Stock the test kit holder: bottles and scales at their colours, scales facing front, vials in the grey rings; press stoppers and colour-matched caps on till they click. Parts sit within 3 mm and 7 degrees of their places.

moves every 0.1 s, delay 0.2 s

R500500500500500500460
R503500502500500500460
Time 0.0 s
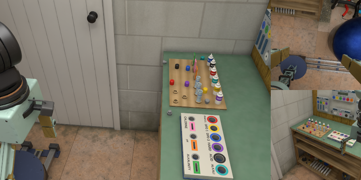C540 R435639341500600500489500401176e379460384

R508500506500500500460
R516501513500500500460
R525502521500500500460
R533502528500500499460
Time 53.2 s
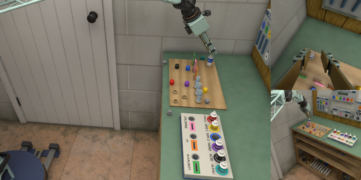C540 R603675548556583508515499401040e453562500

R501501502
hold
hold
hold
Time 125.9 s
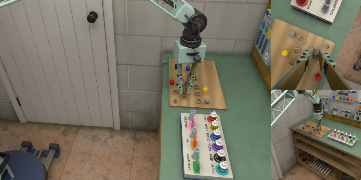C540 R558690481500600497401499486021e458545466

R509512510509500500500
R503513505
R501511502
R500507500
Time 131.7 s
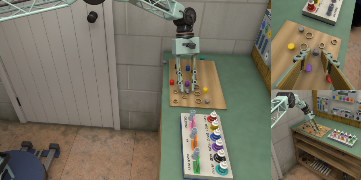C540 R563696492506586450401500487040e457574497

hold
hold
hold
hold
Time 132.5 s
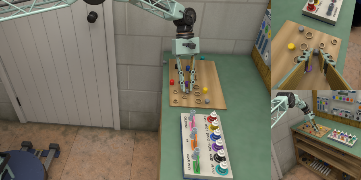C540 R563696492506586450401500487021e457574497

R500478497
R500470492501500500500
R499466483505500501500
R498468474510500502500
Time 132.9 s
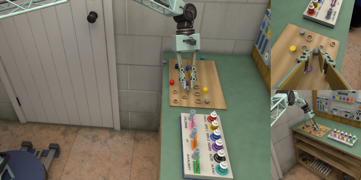C540 R563689491507586450401500486021e456569496

R499477470515501503500
R499485471518501504500
R499492473519500504500
R498495475518500503500
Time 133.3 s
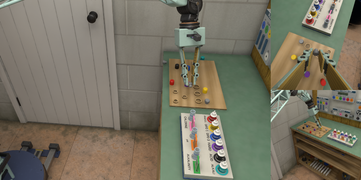C540 R563677480506593463401501486021e455549485

R499496477518500503500
R499498478519500503500
R500499478519500503500
R500500478519500503500
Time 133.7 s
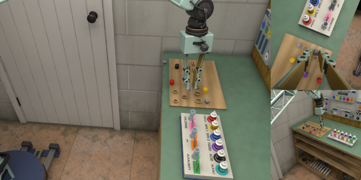C540 R562675470502599488401500486021e456539466

R500501478519500503500
R499501478519500503500
R499501478519500502500
R500502478518501502500
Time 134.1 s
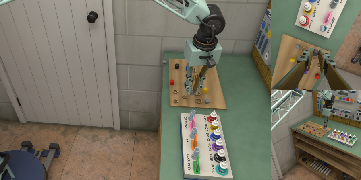C540 R562674460497599514401499485021e458538448

R499501477518501503500
R499501475519500503500
R499502473520499502500
R499502471519500502500
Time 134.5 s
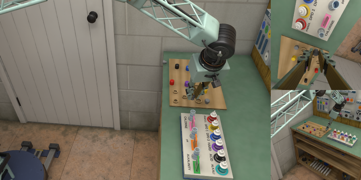C540 R561674451494592538401499486021e460544430

R499504473515500502500
R499504476510500501500
R499505484505500501500
R500504492502500500500
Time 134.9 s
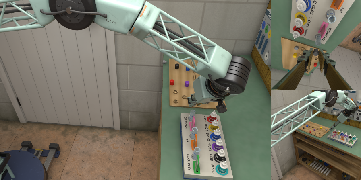C540 R561675439491581557401500485021e462559412

R500504498
hold
hold
R500500500
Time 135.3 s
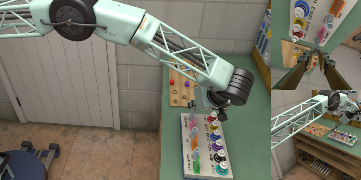C540 R561676435491579560401500485021e462564407

hold
R500502500
R499504501
R499506501
R500507500
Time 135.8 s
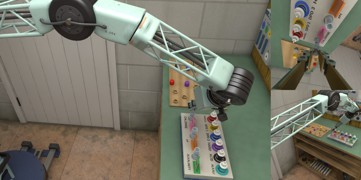C540 R561677435491579560401500485021e462564407

R500507500
R500507500
R500506500
R500507500
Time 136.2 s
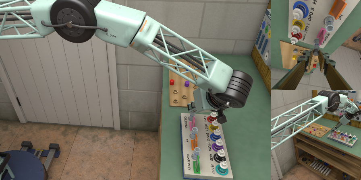C540 R561680436491579560401500485021e462566407

R500509500
R500511500
R499514500
R499516500
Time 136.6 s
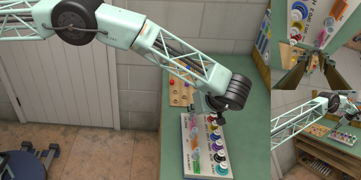C540 R561682436491579560401500485021e462568407

hold
hold
R499511502
R499506502
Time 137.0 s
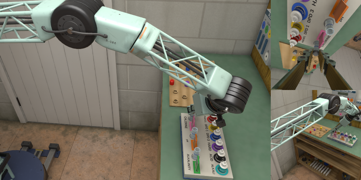C540 R561682435491578562401501485021e462570406

R500499502
R500493502
R500491501
R500493500
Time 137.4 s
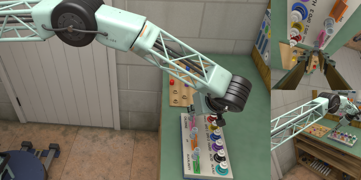C540 R561682435491579561401500485021e462568407

R500498500
hold
hold
hold
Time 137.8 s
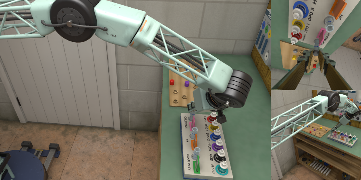C540 R561679436491580560401500485021e462565407

R500504500
R500507500
R500508500
R500505500500500500510
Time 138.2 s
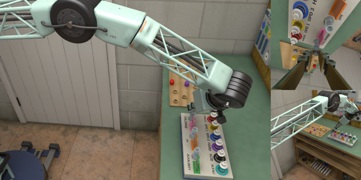C540 R561680436491580560401500485021e462566407

R500503500500500500509
R500501500
hold
R500499500
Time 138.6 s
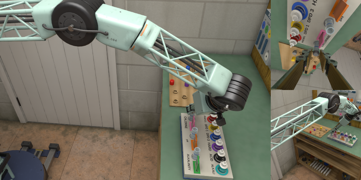C540 R561682436491579560401500485031e462568407

R500495500
R500489500
R502482503
R504480506499500500500
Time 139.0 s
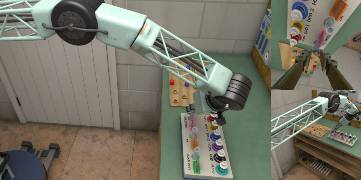C540 R561681436491579560401500485031e462567407

R509483513494498497500
R513487518490495493500
R513493520487494491500
R512497517485494491505
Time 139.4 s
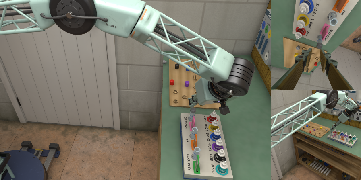C540 R564673439493583556401503483031e462561411

R511498515485494492500
R511498514485494492500
R510500514485493492500
R509498514484493492500
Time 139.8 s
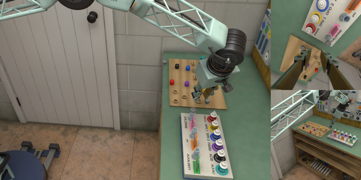C540 R569672447499592538404510472036e461550424

R510501513484493493500
R510500513484493493500
R509501513484493494500
R509501513484494494500
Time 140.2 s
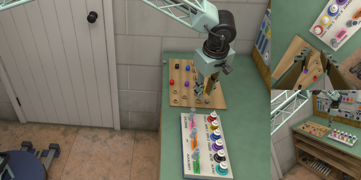C540 R573672453506598518409513460036e460542437

R510502514484493494500
R510503515483493495500
R511505515483493495500
R512509517484493495500
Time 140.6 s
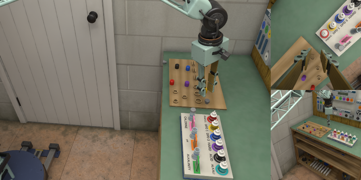C540 R577672458513599498415510447036e458540451

R512516518485494496500
R513523518487495497500
R510526513491497498500
R505523507
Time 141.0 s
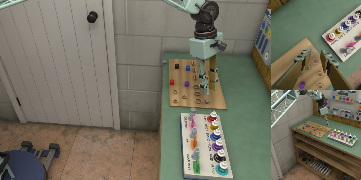C540 R582677466520596478421502438036e459546465

R502517502
R501511501
hold
hold
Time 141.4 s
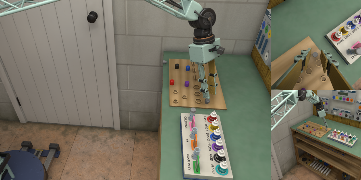C540 R584686469521594473422499437036e461557471

hold
R499505500
R499511500
R500516500
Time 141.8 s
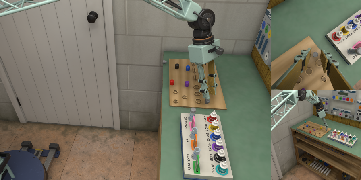C540 R584686469521594473422500437036e461557471

R500516500
R500513500
R500509500
R500505500
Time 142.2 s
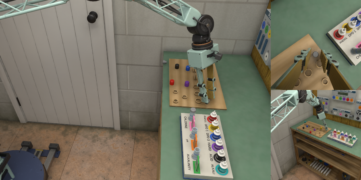C540 R584693469521594473422499437036e462561471

R500503500
hold
R500501500500500500465
hold
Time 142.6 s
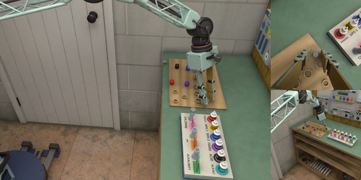C540 R584695469521594473422500437036e462563471

hold
hold
hold
hold
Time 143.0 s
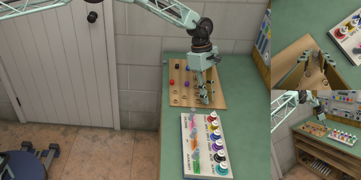C540 R584695469521594473422500437022e462563471

R500499500
R500494500
R500487500
R499477497
R497469491
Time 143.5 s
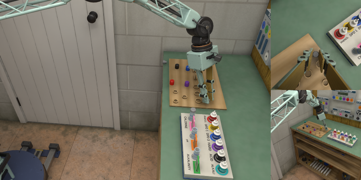C540 R584693469522594473423500437021e462562471

R493465480
R488468470
R485476460
R483484454
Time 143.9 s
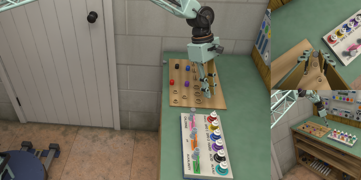C540 R582680463523594473423500437021e459550469

R482492451
R481496451
R481498451
R481500451
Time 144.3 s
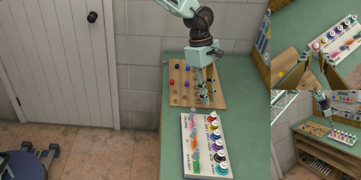C540 R574674443522594474423501437021e456534457

R482500451
R482500450
R482499451
R482500452
